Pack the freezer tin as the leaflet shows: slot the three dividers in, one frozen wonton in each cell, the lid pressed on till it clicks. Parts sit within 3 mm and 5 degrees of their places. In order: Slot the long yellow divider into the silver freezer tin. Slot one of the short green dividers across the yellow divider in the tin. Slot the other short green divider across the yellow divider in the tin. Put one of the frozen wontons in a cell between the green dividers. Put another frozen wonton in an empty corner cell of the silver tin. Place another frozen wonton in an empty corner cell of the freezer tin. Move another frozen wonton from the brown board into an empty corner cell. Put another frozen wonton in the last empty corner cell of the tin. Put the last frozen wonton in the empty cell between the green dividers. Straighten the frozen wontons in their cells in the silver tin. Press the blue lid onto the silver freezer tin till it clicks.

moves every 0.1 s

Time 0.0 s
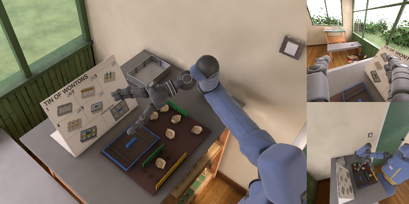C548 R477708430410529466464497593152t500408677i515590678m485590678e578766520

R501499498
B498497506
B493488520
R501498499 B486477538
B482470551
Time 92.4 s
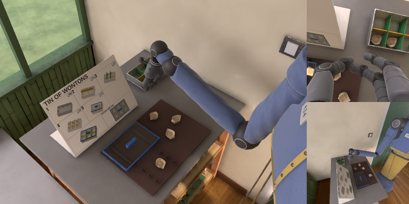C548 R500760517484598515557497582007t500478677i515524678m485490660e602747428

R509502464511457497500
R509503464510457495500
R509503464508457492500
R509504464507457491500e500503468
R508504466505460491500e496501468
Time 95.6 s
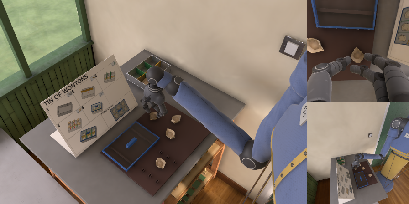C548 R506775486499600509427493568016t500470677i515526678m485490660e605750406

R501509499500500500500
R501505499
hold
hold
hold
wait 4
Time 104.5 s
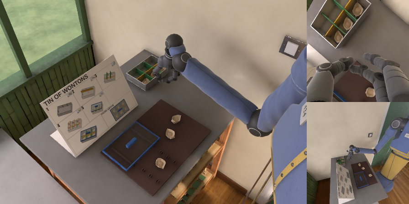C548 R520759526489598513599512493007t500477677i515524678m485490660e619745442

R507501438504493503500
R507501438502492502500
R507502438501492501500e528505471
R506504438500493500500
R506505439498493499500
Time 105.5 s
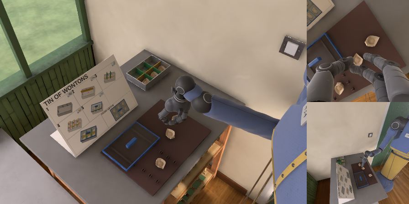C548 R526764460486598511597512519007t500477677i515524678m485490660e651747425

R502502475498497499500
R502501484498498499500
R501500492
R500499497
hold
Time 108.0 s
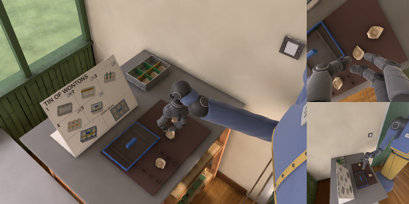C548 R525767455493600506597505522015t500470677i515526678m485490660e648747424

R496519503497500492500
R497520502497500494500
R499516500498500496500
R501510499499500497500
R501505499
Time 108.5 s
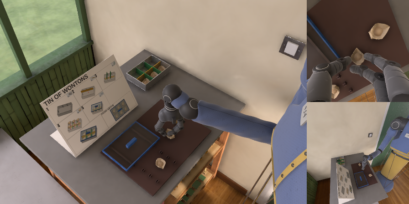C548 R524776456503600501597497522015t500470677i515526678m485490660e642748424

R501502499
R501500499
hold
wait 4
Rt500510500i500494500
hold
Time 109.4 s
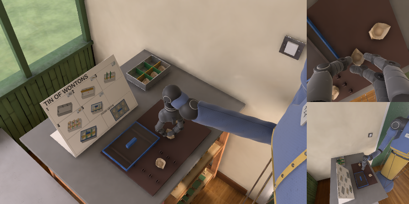C548 R524777456503600501598497522009t500475677i515524679m485490660e642748424

hold
Rt500508499i500493499
Rt500508498i500491498
Rt500509497i500490497
Rt500509496i500489496
Rt500509495
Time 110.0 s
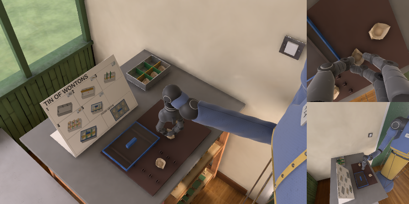C548 R524777456503600502598497522004t500480677i515522679m485490660e642748424

Rt500509494
hold
hold
hold
R501493498501500501500
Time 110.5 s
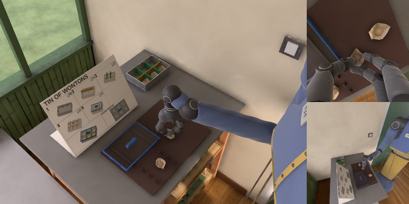C548 R524777456503600502598497522004t500479675i515522679m485490660e642748424

R501484499501500503500
R502470500502500507500
R501459503504500509500
R498462521505501508500
R493471541505503505500
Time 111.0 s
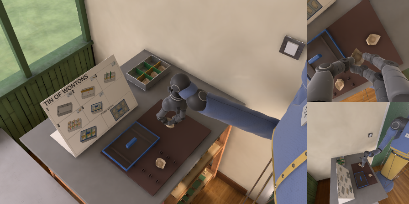C548 R524760463490599508597508521004t500479675i515522679m485490660e645747428

R490482554504505502500
R489491559503505500500
R489495560503505502500e475500510
R490495561504505504500e477500504
R491496560505505505500e476500503
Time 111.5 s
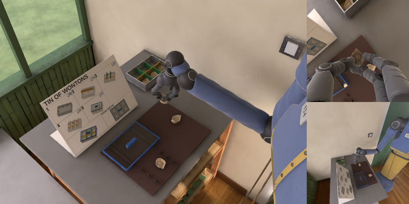C548 R518757493488598513599511513004t500479675i515522679m485490660e632747434

R490496560504505505500
R490498560503504503500
R490499561501504502500
R490500562500505501500
R489500561498505499500
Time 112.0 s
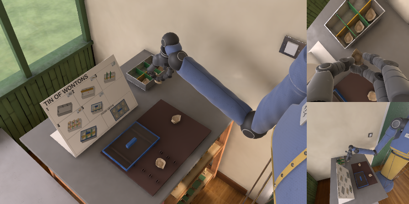C548 R513756527484597516599516505005t500479675i515522679m485490660e612745440

R489501561496505496500
R489501562495505495500
R489502562493505494500
R489503561492505493500
R490502559493505492500
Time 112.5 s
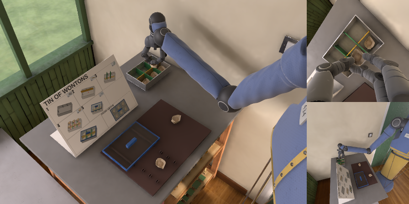C548 R506759565496600501600504493005t500479675i515522679m485490660e590731465

R491502554494504493500
R493504544495503494500
R494506532496503495500
R497507518
R500506507
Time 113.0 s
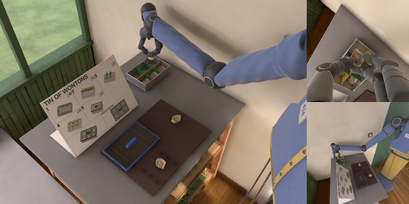C548 R503763583505600492599494489005t500479675i515522679m485490660e575714483

R501504500501500500500
hold
hold
hold
hold
R501498499
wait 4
R501497499
hold
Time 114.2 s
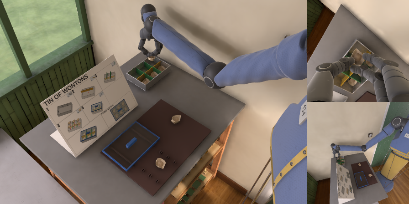C548 R503764584505600493599494489005t500479675i515522679m485490660e575714483

hold
hold
R502502498500504500500
R503507497500507500500
R502513497499507500500
R501517497499505499500
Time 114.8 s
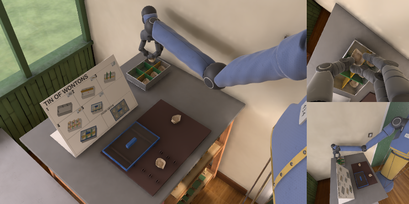C548 R504768583505600492598494481005t500479675i515522679m485490660e574714482

R501517498
R501514498
R501508499
R501504499
hold
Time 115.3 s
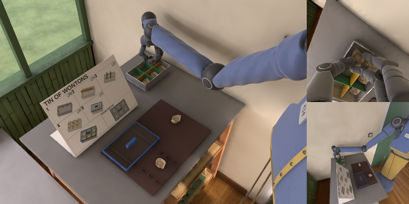C548 R504775583505599491597493479005t500479675i515522679m485490660e573714481

hold
hold
Rt500497502i500499500
Rt500496503i500499500
Rt500495504i500501500
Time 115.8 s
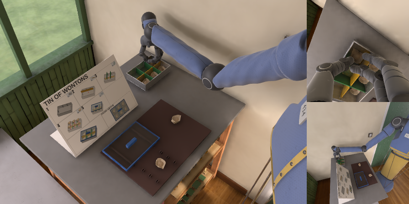C548 R504775583505599491598493479006t500477677i515521679m485490660e573714481

Ri500501500
Rt500499501
Rt500501499
Rt500504496
Rt500503496
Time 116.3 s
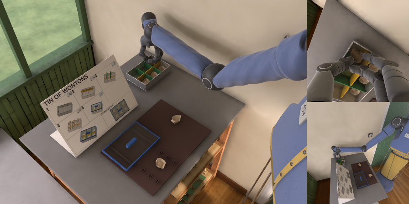C548 R503776583505599491598493479005t500478677i515522679m485490660e573714481

Rt500502498i500501500
Rt500500501
Rt500500501i500502500
hold
R501497499i500501499
R501491499
R501483498501500501500
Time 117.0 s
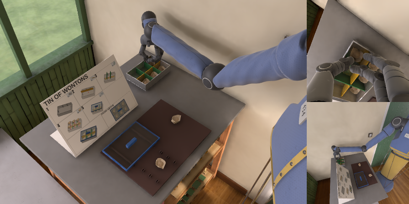C548 R503773583505600492598493479007t500478677i515524678m485490660e573714482

R503471492501497502500
R506464484502491502500
R510471470505482504500e521526477
R514483456507474507500
R518491446509469507500
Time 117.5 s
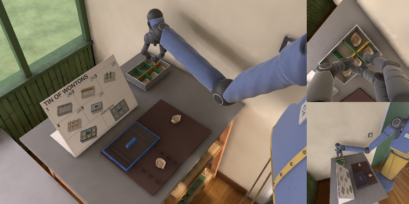C548 R508760568497600502599502510007t500478677i515524678m485490660e585727470

R520494441511465506500
R521497438511463504500
R521499439511463502500
R520501439510463500500
R520502439509463498500
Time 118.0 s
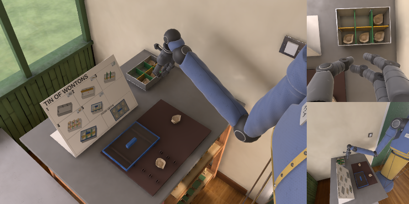C548 R518759535485597518569498572007t500478677i515524678m485490660e604746435

R520502439508463496500
R519503439506464494500e521510446
R519505439504464492500e516506448
R519506440502463491500e512504450
R518507442500464491500
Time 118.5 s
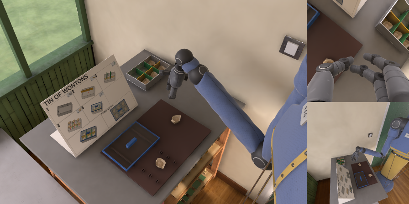C548 R528762503485597517506484599007t500478677i515524678m485490660e618751406

R517507445499466492500
R515506453498471493500
R513505461498476494500
R509503472499482496500
R505502482499489497500e503499491
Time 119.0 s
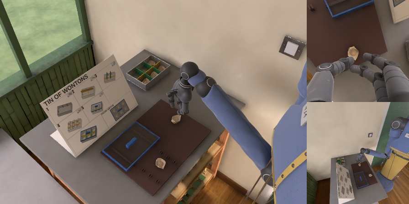C548 R534765482489599510461486591007t500478677i515524678m485490660e622751387

R503501491499495498500e502500499
R502500496e500500501
Re498500500
R500498499
hold
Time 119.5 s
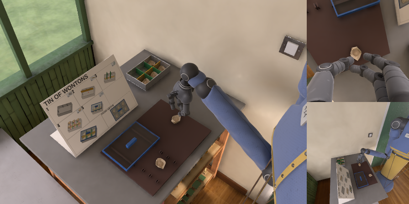C548 R534765480490599509458488590007t500478677i515524678m485490660e623751387

hold
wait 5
R500499499t500492500i500502500
hold
R501499499i500502500
hold
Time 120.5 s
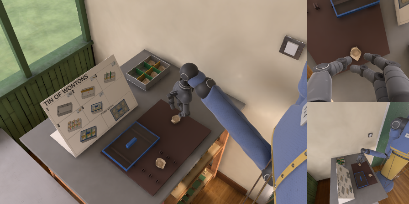C548 R534765480490599509458488590015t500470677i515526678m485490660e623751387

hold
hold
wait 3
R499501499497499497500
R498505500495499495500
R497512501494499494500
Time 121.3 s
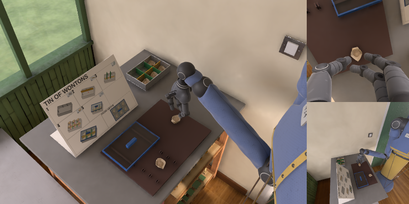C548 R534767481494600505457493590016t500470677i515526678m485490660e620751389

R497518502494499494500
R498519500496500495500
R501517499497500496500
R502512498
R501506498499500499500
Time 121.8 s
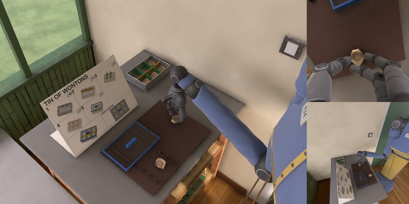C548 R533777481502600497456504590016t500470677i515526678m485490660e617751392

R500502499
hold
hold
Rt500501500
hold
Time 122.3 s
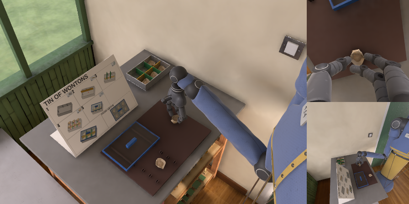C548 R533777481503600496456505590015t500470677i515526678m485490660e617751393

hold
Rt500501499
hold
hold
Rt500499500
Rt500509501i500494500
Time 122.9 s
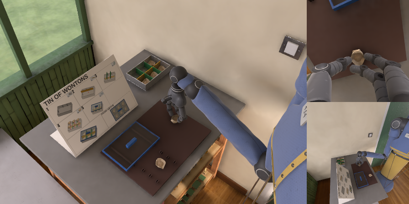C548 R533777481503600496456505590014t500471676i515526678m485490660e617751393

Rt500509501
Rt500511501i500494500
Rt500512499i500491499
Rt500514498i500489498
R501501499t500512497i500487497
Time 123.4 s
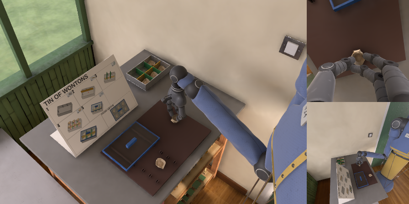C548 R533777481503600496456505590003t500482678i515523679m485491661e617751393

Rt500509496i500486496
Rt500506495i500485495
Rt500502496
hold
hold
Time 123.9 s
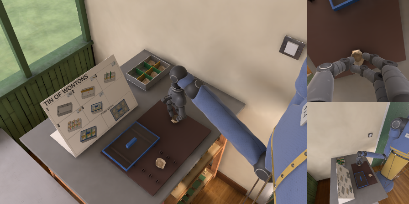C548 R533777481503600496456505590004t500479676i515520679m485490660e617751393

hold
R501494498502500502500
R502485498504500504500
R502472498506500506500t500502501i500502499
R500462501507499507500t500503502i500506500
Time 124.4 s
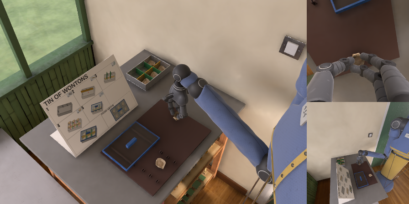C548 R533771481497600502456497590000t500480676i515514677m485490660e619751391

R492463515506494506500
R483469532506489504500t500501500i500503501
R481482534504489501500
R490494519t500500499i500499500
hold
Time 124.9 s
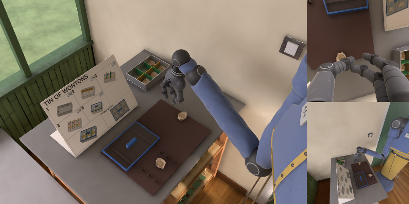C548 R527758494491599508445488582004t500480677i515522678m485491661e609750399

Ri500499500
hold
R501499499500503500500
R501500499499508501500
R503501497498516502500
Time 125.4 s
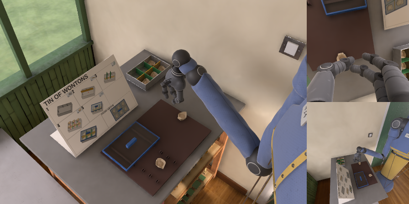C548 R527758493491599509450488586004t500479677i515521678m485490661e610751399

R505500495498524502500
R506500495497529503500
R506501495497532504500
R506501494497532503500
R506501494497532503500
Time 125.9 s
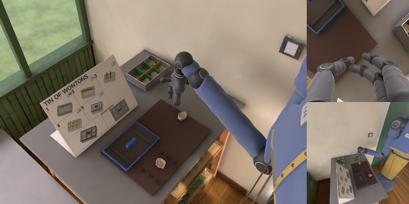C548 R530759491490599509502491600004t500479677i515521678m485490661e619751402

R505500494496532504500
R506501494496532503500e510500501
R506501494497532503500
R506501494497532503500
R507500495496532503500
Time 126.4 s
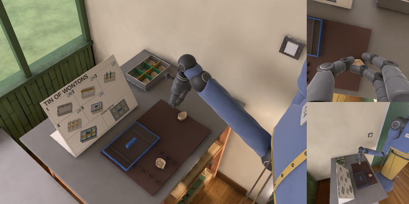C548 R533761488490599509560499580004t500479677i515521678m485490661e628751404

R506500495496532503500
R505501494496532503500
R506501494497532503500
R506500495497532503500
R506501495496532504500e509500501
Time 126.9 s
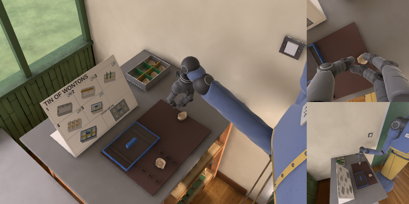C548 R535762486489599509595508530004t500479677i515521678m485490661e636751408

R505501494496532504500e508500500
R505501494496532503500e510499504
R506501494496532502500e511498506
R507501494496532503500e511498505
R506500495496532503500e511498505
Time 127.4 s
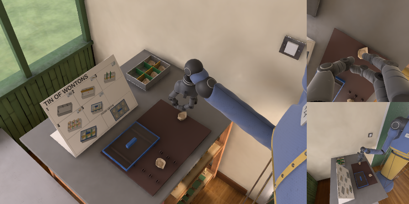C548 R538763483488599508594514468004t500479677i515521678m485490661e643750409

R506500495496531503500
R505500495496528503500
R504500495497525502500e510498510
R503499497498519501500e518494532
R503500498498512501500e523489551
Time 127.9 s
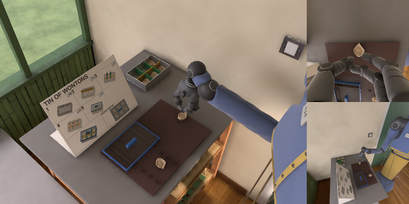C548 R540764481488599508566515426004t500479677i515521678m485490661e652748417

R503500498499506501500e516490541
hold
hold
hold
hold
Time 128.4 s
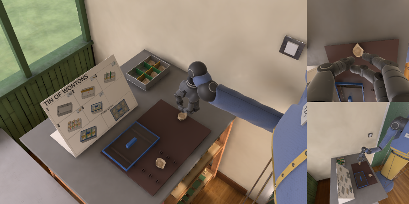C548 R541764481487599508562514423004t500479677i515521678m485490661e657745428

hold
hold
Rt500491499i500506500
R501499499500500500500
hold
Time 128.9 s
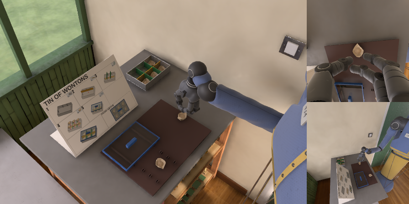C548 R541764481487599508562514423012t500473676i515525678m485490660e656745428

Rt500497500
hold
hold
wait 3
R500503501498501499500
R499509504495502498500
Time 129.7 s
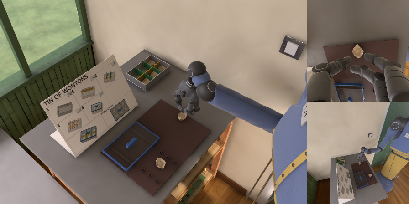C548 R541766482488599506561512422016t500470676i515527678m485490660e655746428

R498516506493503497500
R498521506492503496500e474507487
R499520503493502496500e475507479
R500515500496501496500e478506477
R501510499498500497500e486504483
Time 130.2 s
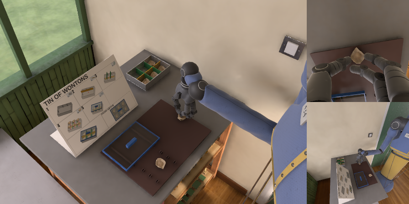C548 R540776484495600493558497419016t500470676i515527678m485490660e643749419

R500505499e491502491
Re496501497
hold
hold
hold
hold
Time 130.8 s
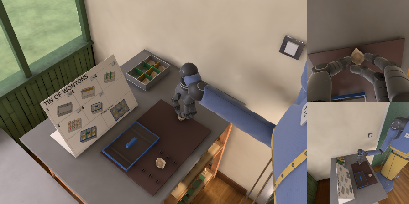C548 R540777484496600493559497419016t500470676i515527678m485490660e641750416

hold
hold
Rt500510500i500494500
hold
hold
Rt500506500i500495499
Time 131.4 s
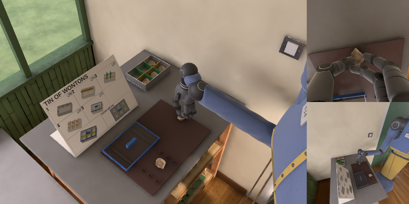C548 R540777484496600493559497419007t500477677i515523679m485490660e641750417

Rt500507500i500493499
Rt500509499i500491498
Rt500509498i500490498
Rt500510496i500489497
Rt500510494i500488496
hold
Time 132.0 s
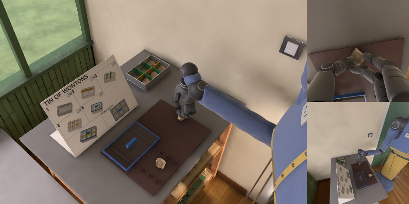C548 R540777484496600493559497419004t500479678i515522679m485490660e641750417

hold
hold
R501494499502501503500
R502486498504501505500
R502473497505500505500
